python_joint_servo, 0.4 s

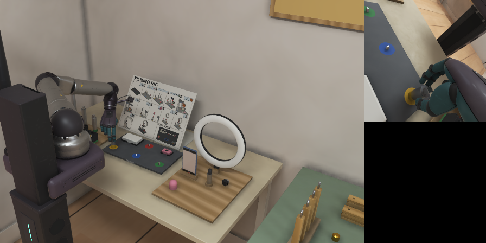R joints -63 86 -67 74 54 97 140, 459 192 812, 0 0 -100, -81 -59 0, 28, tips 14 25 125, 24 68 126, 6 69 126, -10 40 63, -22 39 57. Torso joints 703. Base. Camera -679 -1016 1781, 72 50 -47, 58 -81 2
arm.servo_j([-1.107, 1.496, -1.168, 1.289, 0.944, 1.697, 2.435])
arm.gripper.move(0.028)
arm.move_thumb(0.014, 0.025, 0.125)
arm.move_index(0.024, 0.068, 0.126)
arm.move_middle(0.006, 0.069, 0.126)
arm.move_ring(-0.010, 0.040, 0.063)
arm.move_little(-0.022, 0.039, 0.057)
torso.move(0.703)
base.move(0.000, 0.000, 0.000)

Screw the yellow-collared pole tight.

arm.servo_j([-1.399, 1.483, -1.187, 1.559, 0.780, 1.194, 1.713])
arm.gripper.move(0.027)
arm.move_thumb(0.014, 0.026, 0.125)
arm.move_index(0.024, 0.068, 0.125)
arm.move_ring(-0.010, 0.040, 0.065)
arm.move_little(-0.022, 0.039, 0.059)
